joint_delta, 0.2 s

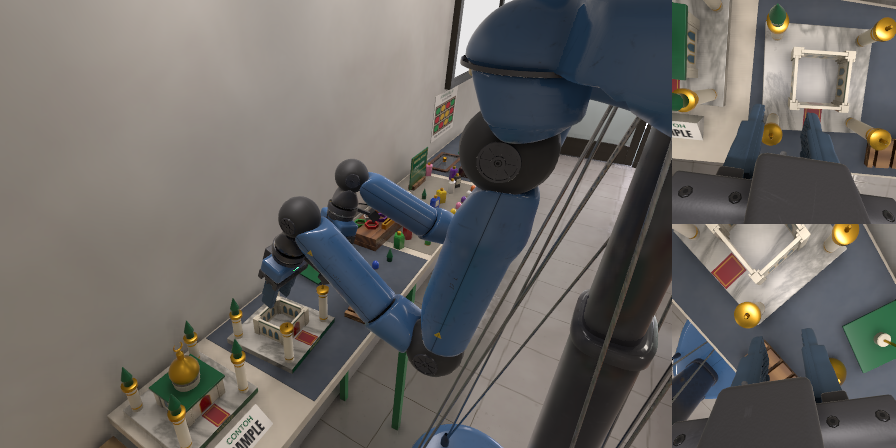R joints -32 14 109 5 -108 -30, 468 47 165, 17 21 -96, 89 -44 6, 34. L joints 3 2 128 2 -110 -5, 472 230 184, 34 -1 -94, -5 -100 -1, 37. Torso joints 766. Base. Camera -12 735 754, 48 -72 -50, -84 -55 -1

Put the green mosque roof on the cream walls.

R541455559493501546500 L414530463472509571500 B500500500
